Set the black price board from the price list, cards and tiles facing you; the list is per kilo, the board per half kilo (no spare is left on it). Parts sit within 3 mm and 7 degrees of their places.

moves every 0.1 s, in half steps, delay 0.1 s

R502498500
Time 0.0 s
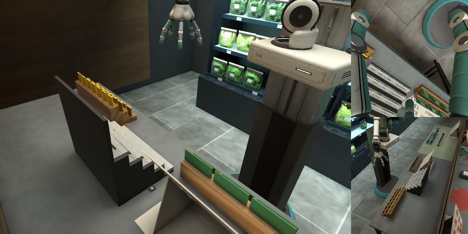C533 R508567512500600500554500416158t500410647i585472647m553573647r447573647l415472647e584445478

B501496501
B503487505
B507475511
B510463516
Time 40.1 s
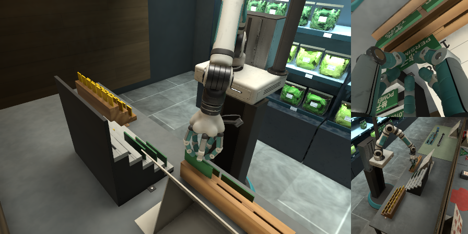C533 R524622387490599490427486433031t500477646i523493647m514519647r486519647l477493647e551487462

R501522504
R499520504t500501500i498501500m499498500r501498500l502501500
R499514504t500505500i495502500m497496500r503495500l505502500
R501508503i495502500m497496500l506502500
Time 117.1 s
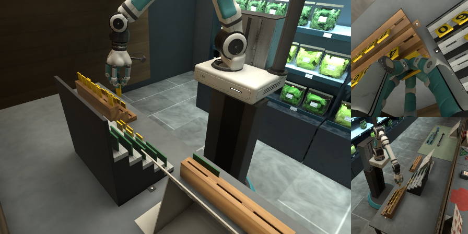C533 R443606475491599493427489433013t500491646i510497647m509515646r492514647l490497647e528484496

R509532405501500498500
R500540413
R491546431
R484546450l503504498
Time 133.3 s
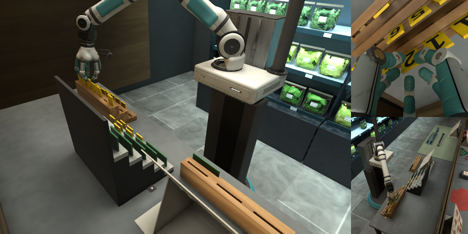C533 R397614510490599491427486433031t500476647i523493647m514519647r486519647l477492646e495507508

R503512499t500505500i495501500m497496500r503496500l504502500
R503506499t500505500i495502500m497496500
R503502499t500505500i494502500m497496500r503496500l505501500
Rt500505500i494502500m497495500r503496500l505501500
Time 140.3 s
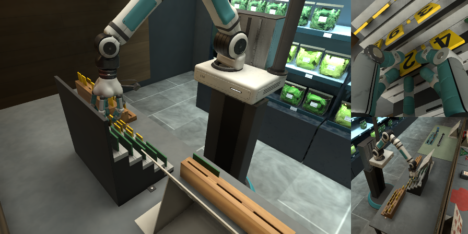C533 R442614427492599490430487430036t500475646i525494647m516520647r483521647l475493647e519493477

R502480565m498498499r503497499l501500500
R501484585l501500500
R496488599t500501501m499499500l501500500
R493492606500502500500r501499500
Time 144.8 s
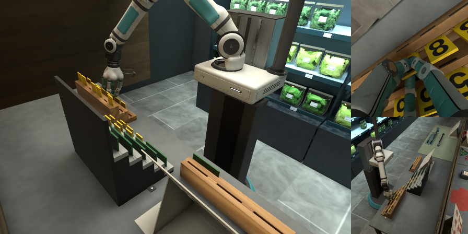C533 R423638515490599490427486433015t500491648i510497652m510515648r490515647l489497651e500503511

R504468499r503494497l507502493
R508456503l507502495
R512442502i492503495l506502496
R517424494
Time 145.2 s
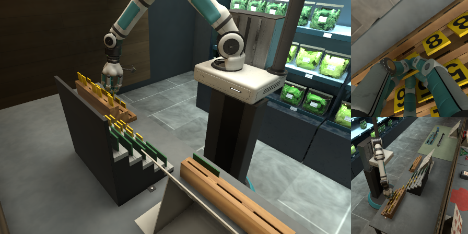C533 R423632515490599490427486433012t500492647i510497649m508514647r491514646l489497648e503500511

R522410480501500498500i493503496
R523406460t500503498
R522412440
R520424422501500498500l506503497
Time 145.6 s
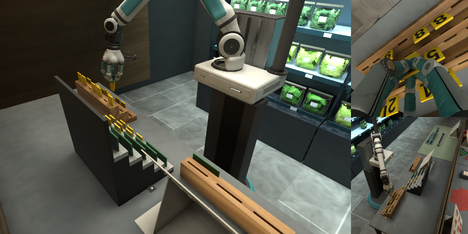C533 R427614510490599491427486433012t500492646i510497649m508514647r491514646l489497648e515491508

R520438411
R519454402501500498500i494504496l505503497
R516466397
R513478394t500503498
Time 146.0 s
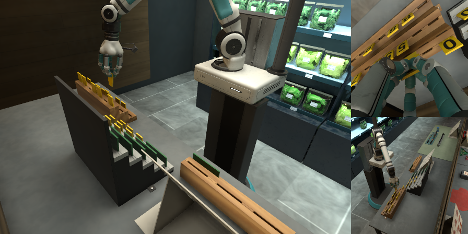C533 R431600491491599492427488433012t500491646i510497649m508514647r491514646l489497648e524485501

R510488391501500498500
R510502391
R507514392
R506526396i495504496
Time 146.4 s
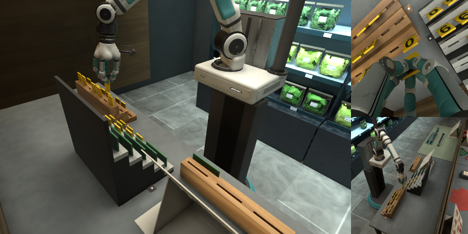C533 R433598468492599493427489433012t500491646i510497648m508514647r491514646l489497648e525486494

R506536402l504503497
R502540418t500502498
R501540434
R500534453498500499500l504504497
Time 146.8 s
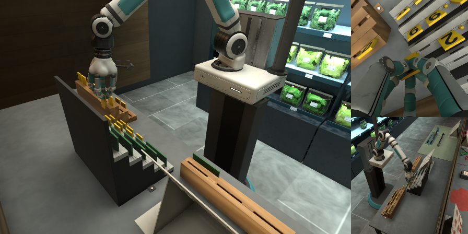C533 R434605446492599493427489433012t500491646i510497648m508514647r491514646l489497647e519490485

R501524468
R503512486i495505497
R503502499500500500500
R501498503i496505497
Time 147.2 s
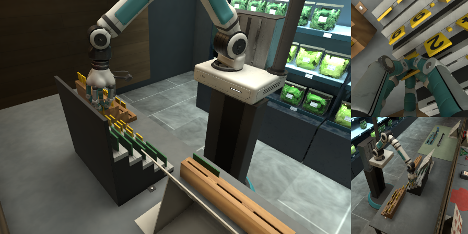C533 R434611438492599493427489433012t500491645i510497648m508514647r491514646l489497647e516493480

hold
hold
hold
R501500504
Rl503504498
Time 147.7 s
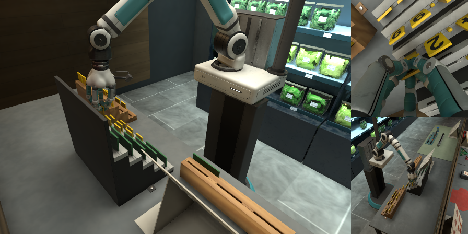C533 R434611438492599493427490433012t500491645i511497648m508514647r491514646l489497647e516493480

hold
R499498502
Rl503504497
hold
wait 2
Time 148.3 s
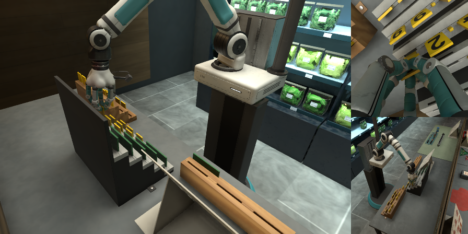C533 R434611439492599493427490433012t500491645i510497648m508514647r491514646l489497647e515493480

R501502503500496500500i497505497
R502506501
R502508501t500501499
R502510501500498500500
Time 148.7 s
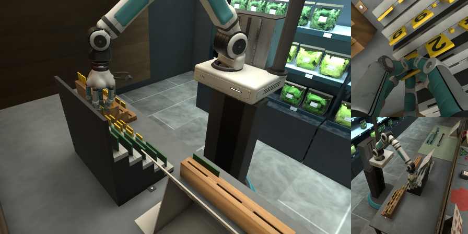C533 R434612438493599493428490432012t500491645i511497648m508514647r491514646l489497647e515494480

R500510500
R498512499t500502499
R496514499497500501500
R496516499497500503500
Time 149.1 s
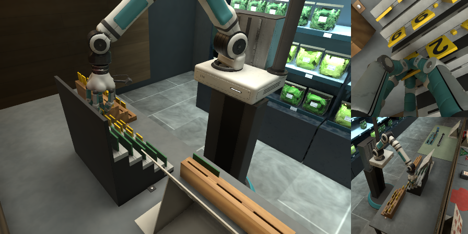C533 R433615438493599493428490431012t500491645i511497647m508514647r491514646l489497647e514495479

R498510499
Ri497506498
Rl502504498
hold
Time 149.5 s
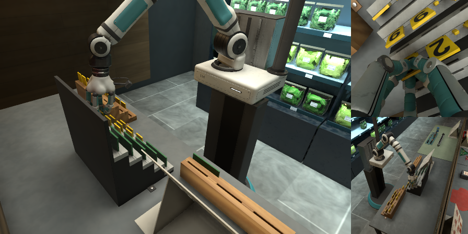C533 R433617438492599492428488431012t500491645i511497648m508514647r491514646l489497647e513496479

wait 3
Rt500499499i500505498m499495498r501496498l500504499
Rt500491500i508502500m502500499r498500499l492501500
Rt500484500i516499500m505504500r496504500l485499501
Rt500484501i517499501m506504500r495504500l484499501
Rt500491501i514498500m506504500r495505501l488498501
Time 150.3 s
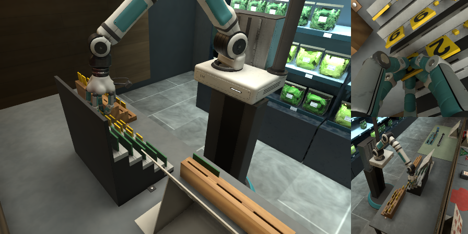C533 R433617438492599492428488431019t500483645i516497647m509516646r491515646l484496646e513496479

Ri506497500m505504501r495505501l494497500
R500494500t500500501i500498500m504504501r496505502l499498500
R500488500t500501500i497499500m503504501r496505502l502499500
R499478502t500501500m502504501r497505502l503500500
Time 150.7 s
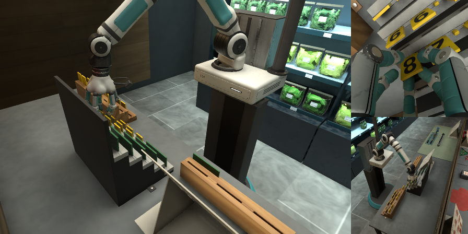C533 R433617438492599492428488431031t500474646i528494647m514518646r486517645l473494647e513496479

R501470503i497499500m501502501l503500500
R509464512t500501501m499500501r500501501
R519462524m498498500r502498500
R529464544i499500499
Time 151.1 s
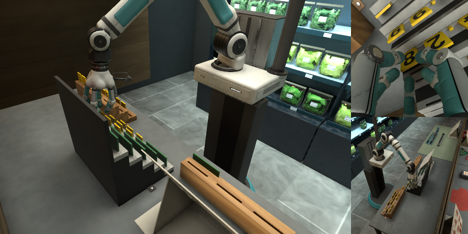C533 R433611438491599492428488431037t500475646i524494647m516521647r484522647l476493647e516493481

R534470565499500502500t500501500i499500499r502498499l501500500
R536486583
R532504595498502499500i499499500l501499500
R524522598
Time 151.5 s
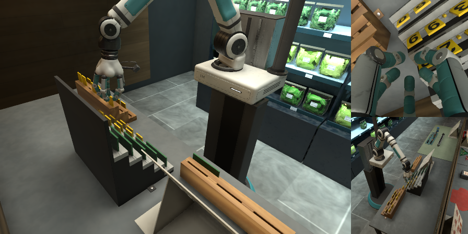C533 R440606451490599491429487431032t500476647i523494647m514519647r486519647l477494647e525486488

R518534596500502500500
R513542592
R510548591
R505556587
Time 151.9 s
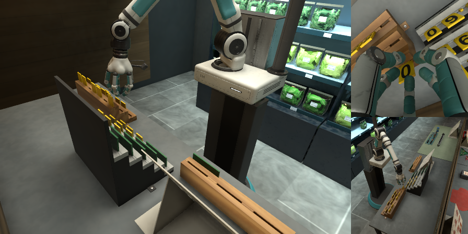C533 R444612472490599490428486432032t500476647i522493647m514519647r486519647l477493647e526485495

R500560581499502502500
R494558568
R489554553
R486542538
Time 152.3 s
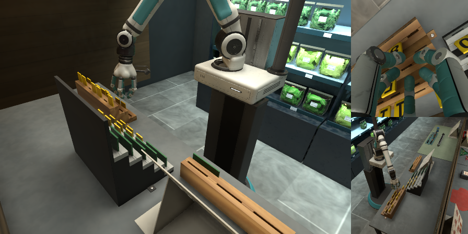C533 R444625489490599489427485433032t500476647i522493647m514519647r486519647l477493647e519488500

R487532523
R491518512
hold
hold
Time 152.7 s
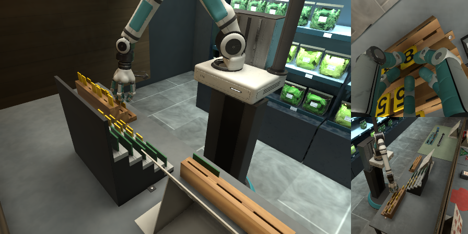C533 R441633495490599490427485433032t500476647i522493647m514519647r486519647l477493647e512492502

hold
hold
hold
R503498499
hold
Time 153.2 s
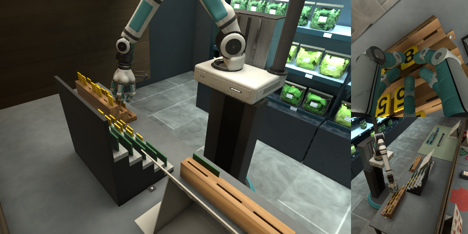C533 R441633495490599490427485433032t500476647i522493647m514519647r486519647l477493647e512492502

hold
R504510501502500501500
R503520503
R501522503
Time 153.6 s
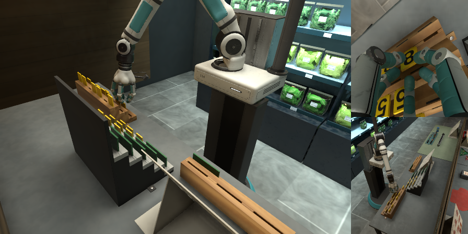C533 R441634495489599490427486433032t500476647i522493647m514519647r486519647l477493647e512493502

R501518503t500502500i498501500m498498500r501499500l503501500
R502514501t500505500i495502500m497496500r503496500l506502500
R502508501500500500500t500505500m497496500
R502504501t500505500i495502500m497495500r503496500l506502500
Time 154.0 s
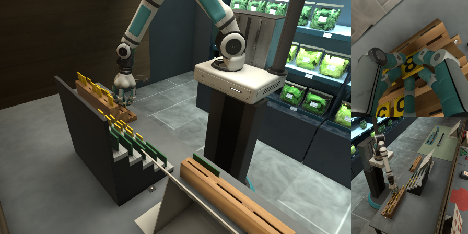C533 R441639495490599491427486433026t500479647i520494647m512517647r487517647l480494647e509495502

Rt500505500i495502500m496495500r503496500l506502500
Rt500505500i495502500m496495500r503496500l506502500
Rt500505500i494502499m499499499r503495500l507502499
Rt500505500i493502499r500500499l507503499
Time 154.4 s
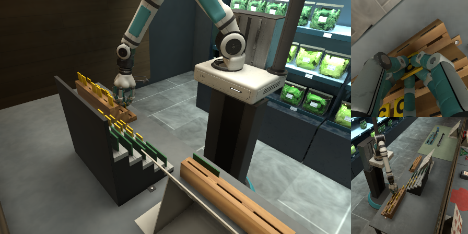C533 R441639495490599491427486433016t500485647i515495648m509513648r490514647l486495648e508495502

Rt500505500i493503499r500500499l507503499
Rt500506500i494503499l508504501
R502496501t500506499i492503500l508503500
R502492501t500506499i491503501r500498499l508503499
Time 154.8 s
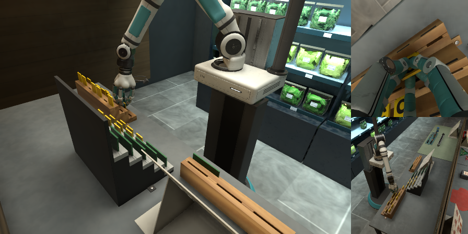C533 R441639495490599491427486433015t500489648i511496648m510515647r490515647l489496650e508495502

R502484501t500505496i492502495m497494497r503494497l510503493
R502476501t500505496r503493497
R504470499
R518462492m497494497
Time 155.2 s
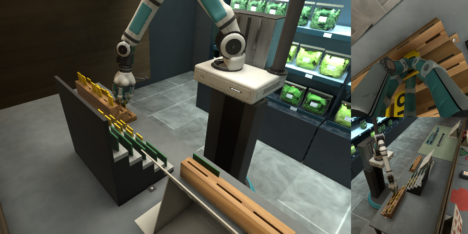C533 R441635495490599491427486433014t500490647i509497648m509515647r491515647l491497650e510494502

R532456482i494502496l508503495
R537446462t500504497
R538440443501500498500
R532438424i495502497
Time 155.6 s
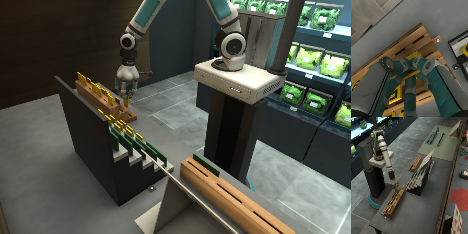C533 R447625489489599491427486433013t500490647i510497648m509514647r491514647l491497649e519488500

R525442413501500498500t500504498
R516446408l507504496
R511448404t500503498
R508452401i495503497
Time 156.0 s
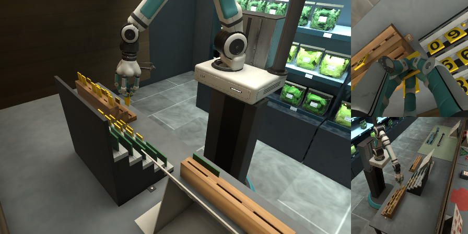C533 R452613470490599492427487433013t500490647i510497648m509514647r491514647l491497649e530483495

R505458400501500498500
R501462398
R496464399
R495466398499500497500l506505496
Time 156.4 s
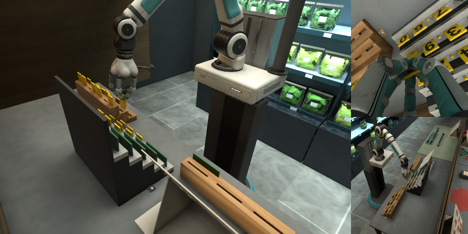C533 R453605450491599493427489433014t500490646i510497648m509514647r491514647l491497649e533483489

R495470396t500503498i496503497
R491476397
R488482400
R485492412
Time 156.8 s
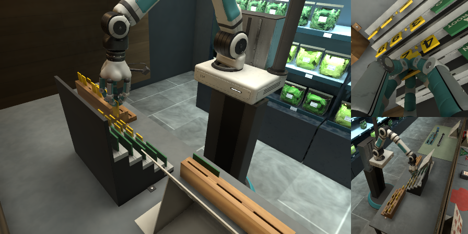C533 R451598424492599493427490433014t500489646i510497647m509514647r491514647l491497649e529486481

R484502426
R483510447500500500500
R486514469
R492510486i496504497
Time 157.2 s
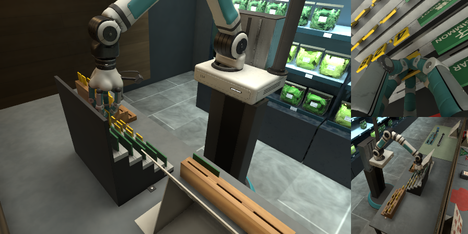C533 R447600409492600494426490433014t500489646i510497647m509514647r491514647l491497649e524492472

Rt500502498
Rl505505497
hold
hold
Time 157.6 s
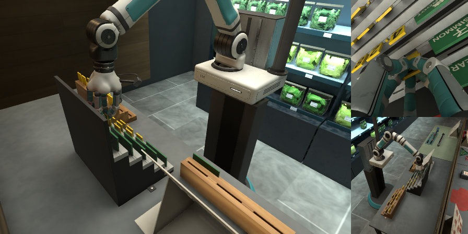C533 R447600408492599494427490433014t500489646i510497647m509514647r491514647l491497649e522493470

Rl505506496
R501500504
R500500506
R499498504
hold
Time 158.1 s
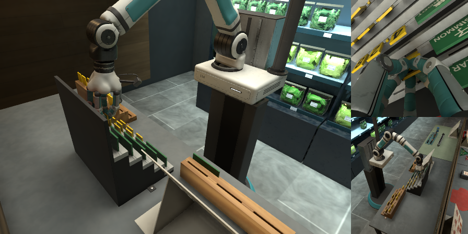C533 R446601408492599494427490433014t500489645i510497647m509514647r491514647l491497649e522493470

R501498503
hold
Rl505506497
hold
hold
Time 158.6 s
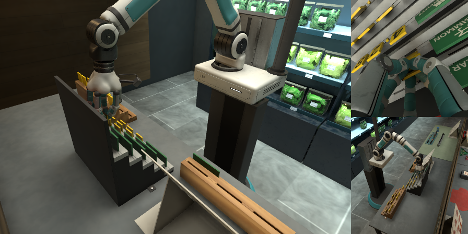C533 R446601408492599494427490433014t500489645i510497647m509514647r491514647l491497649e522493470

R501502503502498501500
R501506504503498503500i497504497
R501508503
R501508503
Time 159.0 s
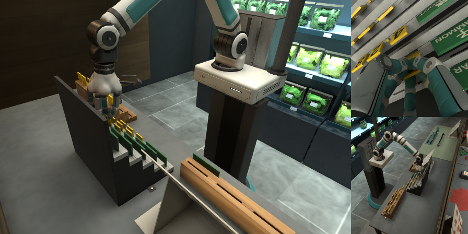C533 R446602408491599495427490432014t500489645i510497647m509514647r491514647l491498649e522493470

R499510502
R496512501
R494516498497502503500
R496514499496500505500l504506497
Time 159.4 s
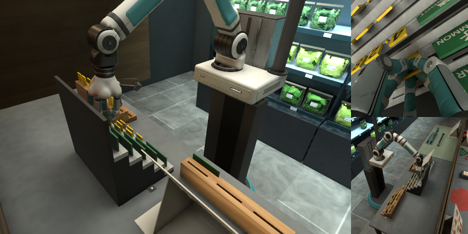C533 R446605408490599495427489432014t500489645i510497647m509514647r491514647l491497649e521494469

R500508500497500503500
Ri497504498
hold
Rt500502498
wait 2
Rt500502499
